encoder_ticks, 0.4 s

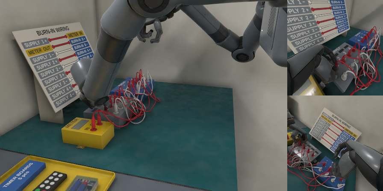R joints 9 39 4 129 45 -85 20, 537 -273 260, 8 18 -98, 98 18 11, 7, tips 18 30 108, 25 63 109, 6 44 75, -13 40 67. L joints 87 35 -129 72 33 20 116, 622 -7 71, -34 -45 -83, -87 48 10, 1, tips 17 -34 108, 25 -57 109, 6 -45 63, -14 -43 56. Torso joints 704. Base. Camera 252 762 424, 26 -90 -35, -96 -28 0
2148,2487,2093,3517,2564,1077,2278,7,18,30,108,25,63,109,6,44,75,-13,40,67,3038,2446,576,2871,2426,2276,3363,1,17,-34,108,25,-57,109,6,-45,63,-14,-43,56,704,0,0,2048

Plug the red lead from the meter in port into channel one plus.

2148,2487,2092,3517,2564,1077,2278,7,17,30,108,26,63,109,6,43,74,-13,40,68,3102,2473,590,3006,2358,2034,3328,5,18,-31,108,25,-60,109,6,-44,67,-14,-42,60,704,0,0,2048
